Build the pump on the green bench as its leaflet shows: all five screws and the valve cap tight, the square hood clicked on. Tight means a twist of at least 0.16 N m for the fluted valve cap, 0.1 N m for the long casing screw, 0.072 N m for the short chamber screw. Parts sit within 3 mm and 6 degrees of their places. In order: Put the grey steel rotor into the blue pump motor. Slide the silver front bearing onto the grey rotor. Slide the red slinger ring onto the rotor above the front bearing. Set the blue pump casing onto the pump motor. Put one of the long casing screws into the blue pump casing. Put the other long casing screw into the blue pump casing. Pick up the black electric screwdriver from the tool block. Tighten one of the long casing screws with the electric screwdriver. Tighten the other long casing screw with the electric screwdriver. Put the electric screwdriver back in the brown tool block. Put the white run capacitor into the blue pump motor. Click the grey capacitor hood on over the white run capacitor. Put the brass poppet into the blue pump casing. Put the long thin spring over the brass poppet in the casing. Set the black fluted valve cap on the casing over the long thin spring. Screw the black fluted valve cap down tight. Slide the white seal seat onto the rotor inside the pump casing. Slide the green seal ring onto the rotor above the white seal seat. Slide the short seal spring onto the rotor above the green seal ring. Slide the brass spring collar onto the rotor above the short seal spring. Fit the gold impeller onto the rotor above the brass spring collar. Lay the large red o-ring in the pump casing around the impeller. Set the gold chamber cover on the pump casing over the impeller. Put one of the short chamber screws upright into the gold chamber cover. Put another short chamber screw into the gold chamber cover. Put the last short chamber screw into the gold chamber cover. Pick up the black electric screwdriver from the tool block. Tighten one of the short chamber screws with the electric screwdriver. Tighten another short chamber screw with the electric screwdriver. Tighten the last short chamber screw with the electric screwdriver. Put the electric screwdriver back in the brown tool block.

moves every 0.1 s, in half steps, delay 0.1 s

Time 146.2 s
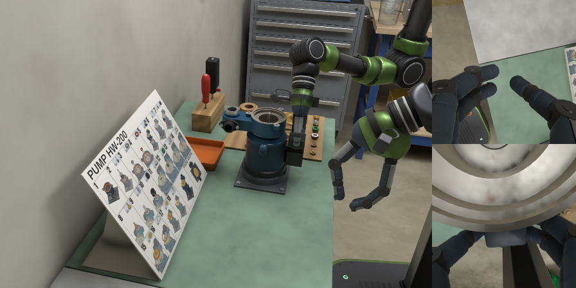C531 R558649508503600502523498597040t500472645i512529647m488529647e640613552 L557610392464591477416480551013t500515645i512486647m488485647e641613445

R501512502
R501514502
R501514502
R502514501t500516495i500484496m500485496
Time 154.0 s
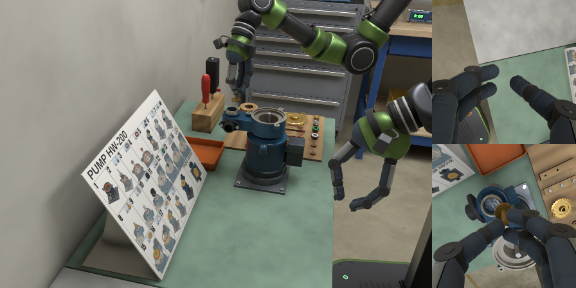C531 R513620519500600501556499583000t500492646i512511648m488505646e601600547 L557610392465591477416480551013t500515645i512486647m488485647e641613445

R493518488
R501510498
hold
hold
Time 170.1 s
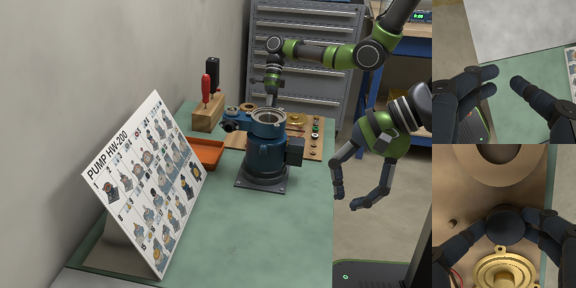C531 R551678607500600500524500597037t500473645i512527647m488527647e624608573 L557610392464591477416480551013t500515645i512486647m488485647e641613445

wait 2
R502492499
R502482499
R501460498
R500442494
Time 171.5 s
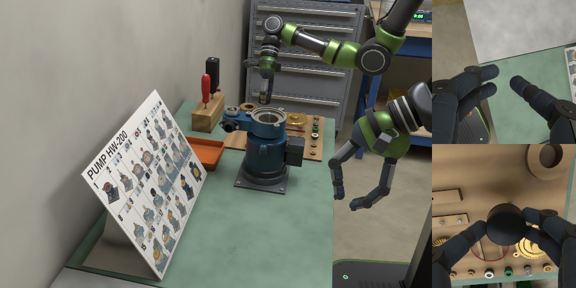C531 R540652583500600501525499597037t500473645i512527647m488527647e623609566 L557610392465591477416480551013t500515645i512486647m488485647e641613445

R452434390500490500500
R452434390498488501500
R452434390498486501500
R453434388498482501500
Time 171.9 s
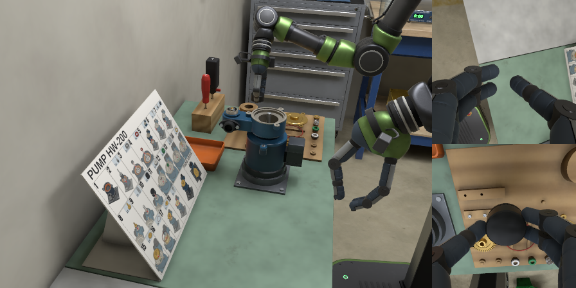C531 R533642566500600501519499598037t500473645i512527647m488527647e617607562 L557610392465591477416480551013t500515645i512486647m488485647e641613445

R453434388500480500500
R453434388500478500500
R452434390498476499500
R452438390498472499500
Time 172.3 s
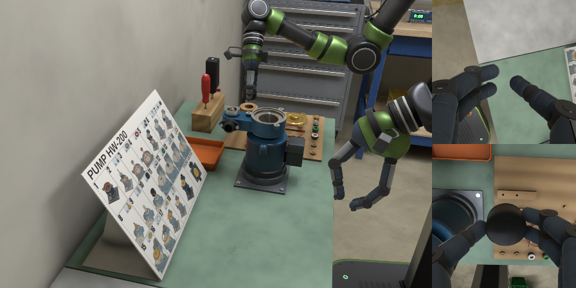C531 R524631547500600501508499600037t500473645i512527647m488527647e606603558 L557610392465591477416480551013t500515645i512486647m488485647e641613445

R451446388498468499500
R453460388499466502500
R458480400499468502500
R465502419499472502500
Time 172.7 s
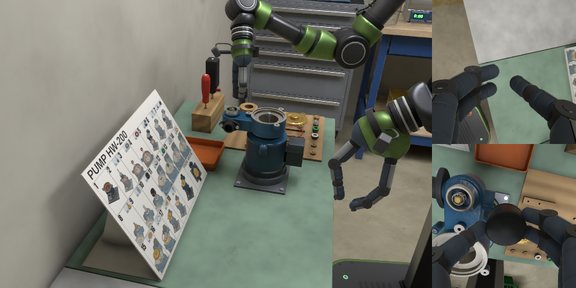C531 R516623528500600501489499599037t500473645i512527647m488527647e594595550 L557610392465591477416480551013t500515645i512486647m488485647e641613445

R479514447498480499500
R491518473498488499500
R498512491
R501506498
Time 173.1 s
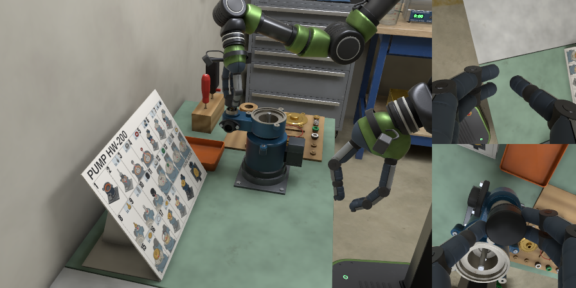C531 R512625519501600500478500598037t500473645i512527647m488527647e590593547 L557610392464591477416480551013t500515645i512486647m488485647e641613445

hold
hold
hold
R502500501
R504502501502500501500
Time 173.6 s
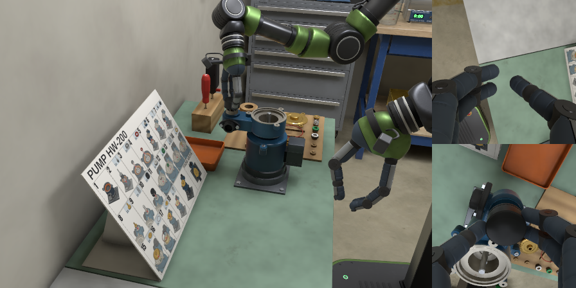C531 R511626519500600500478500597037t500473645i512527647m488527647e590593547 L557610392464591477416480551013t500515645i512486647m488485647e641613445

R504504501
R504508501
R504510501502500501500
R504514501
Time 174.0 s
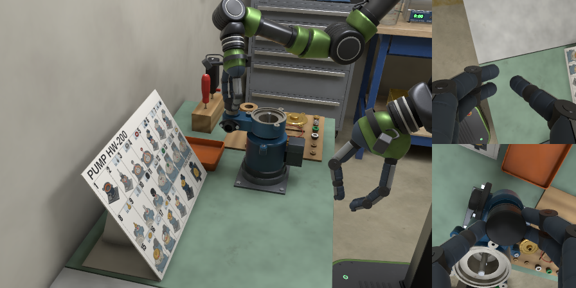C531 R512628519500600501478499597037t500473645i512527647m488527647e591593547 L557610392464591477416480551013t500515645i512486647m488485647e641613445

R502514501t500516495i500486496m500486496
R502510501
hold
hold
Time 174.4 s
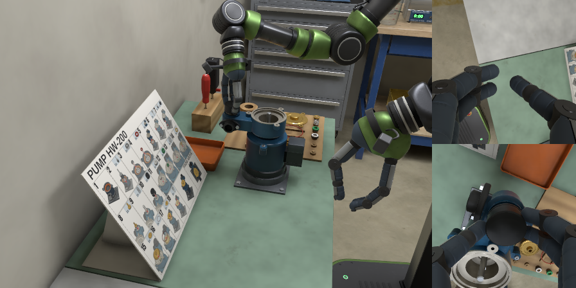C531 R512629519500600502478498597037t500474645i512527646m488527647e591593547 L557610392464591477416480551013t500515645i512486647m488485647e641613445

R502500501500526500500
R501500502500558500500
R501500502500598500500
R501500502499626502500
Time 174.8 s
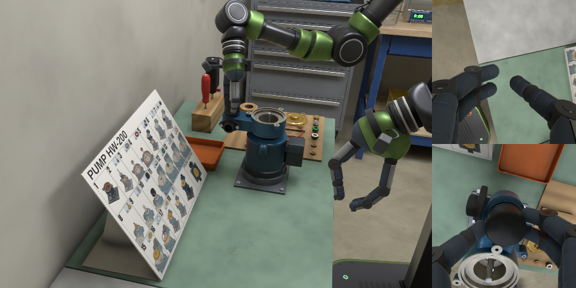C531 R512629519501600502505498600036t500473645i512527646m488527646e595596547 L557610392465591477416480551013t500515645i512486647m488485647e641613445

R501500502499642502500
R501500502499646502500
R501500502499630502500
R501500502499604504500t500512497i500490498m500490498
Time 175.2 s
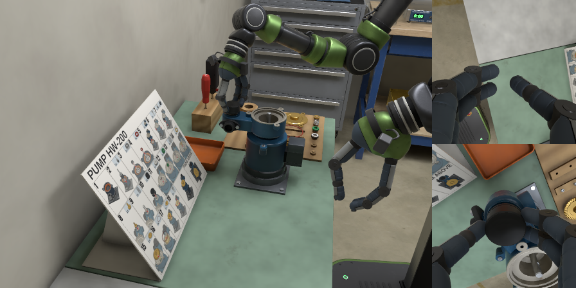C531 R511629519502600501576498565037t500473645i512527646m488527646e604601546 L557610392465591477416480551013t500515645i512486647m488485647e641613445

R501500502499564504500t500504499i500497499m500496499
R502500501499524502500t500499500i500501500m500501500
R502500501500476500500t500498500i500502500m500502500
R502500501500432500500t500497500i500503500m500503500
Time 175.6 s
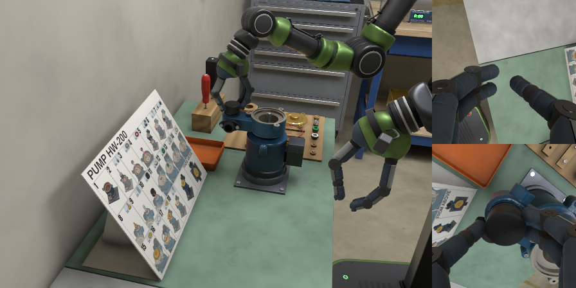C531 R511629519501600500588499547040t500471645i512528646m488529647e606602545 L557610392464591477416480551013t500515645i512486647m488485647e641613445

R502500501500394500500t500496500i500504500m500504500
R502498501500370500500t500497500m500503500
R502498501500356500500t500498500
R502496499498354499500
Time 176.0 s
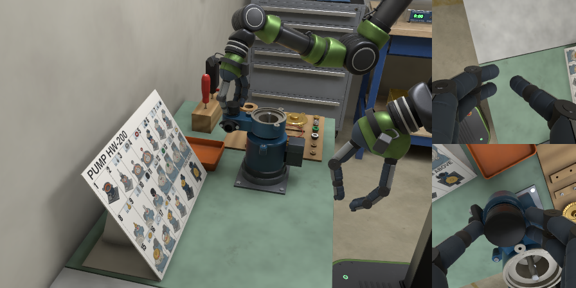C531 R512630519501600502539497592047t500468645i512532646m488532647e600599547 L557610392464591477416480551013t500515645i512486647m488485647e641613445

R502496499498364499500t500499500
R504496499496384499500t500504500i500496500m500496500
R504496501498420499500i500495500m500495500
R504498501498456499500t500504500i500495500m500495500
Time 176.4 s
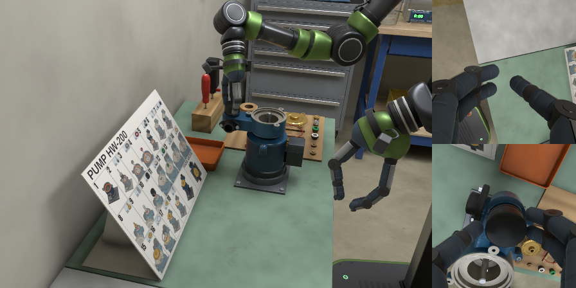C531 R512630519500600502470498595042t500470645i512530646m488530647e590592547 L557610392464591477416480551013t500515645i512486647m488485647e641613445

Rt500504500i500495500m500499500
R502498501500500500500t500502500i500498500m500498500
R502498501500534500500t500508498i500494498m500493498
R500498500500572500500t500511497i500491498m500490498
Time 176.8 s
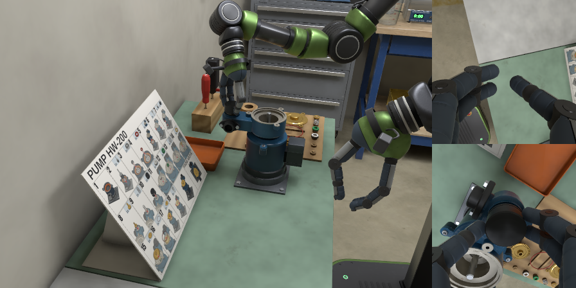C531 R512630519500600502472498596038t500473645i512527646m488528646e590592547 L557610392464591477416480551013t500515645i512486647m488485647e641613445

R499498502500610500500t500510497
R499498502500634500500t500510497i500491498m500490498
R501498502499646502500
R501498502499648502500t500511497m500490498
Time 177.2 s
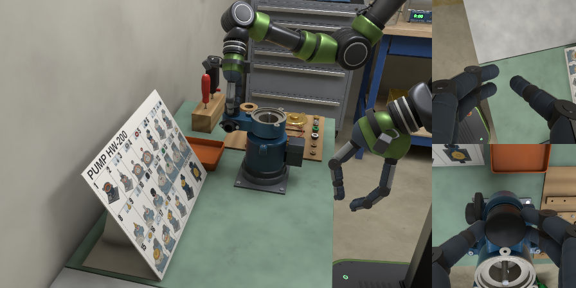C531 R511630519502600502547497588037t500473645i512526646m488527647e599599547 L557610392464591477416480551013t500515645i512486647m488485647e641613445

R501498502499638504500t500513496i500490497m500489497
R499498502499618504500t500511497i500492498m500491498
R502498501499578504500t500503499i500497499m500497499
R502498501499532502500t500499500i500501500m500501500
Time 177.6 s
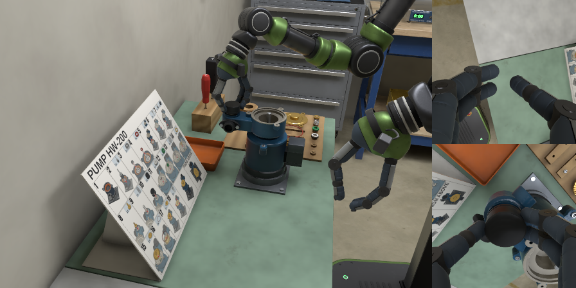C531 R511630519501600500588499547037t500473645i512527646m488528647e606602545 L557610392464591477416480551013t500515645i512486647m488485647e641613445

R502498501500478500500t500498500i500502500m500502500
R502498501500432500500t500497500i500503500m500503500
R502498501500394500500t500496500i500503500m500503500
R504498501500370500500
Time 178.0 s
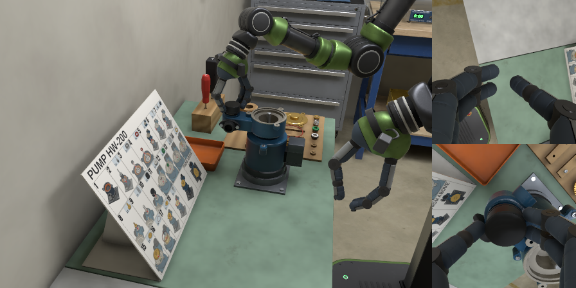C531 R511630519501600502565498576045t500469645i512530646m488531647e604601546 L557610392464591477416480551013t500515645i512486647m488485647e641613445

R504498501500356500500i500502500m500502500
R502498499498352499500i500502500
R502498499498364499500t500499500
R502496499496384499500t500503501i500496500m500496500
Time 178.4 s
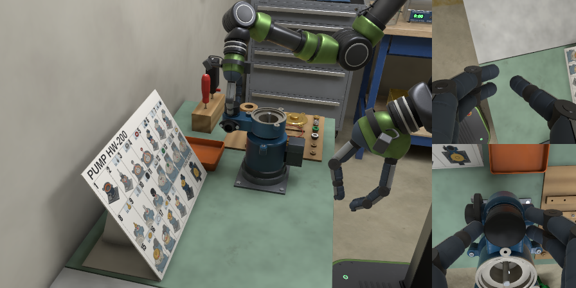C531 R511630519500600502489498599047t500468645i512532646m488532647e594595547 L557610392464591477416480551013t500515645i512486647m488485647e641613445

R504496499498422499500t500504501m500495500
R504496501499456498500i500495500m500495500
Rt500505500i500495500m500495500
R502498501500500500500t500502500i500499500m500499500
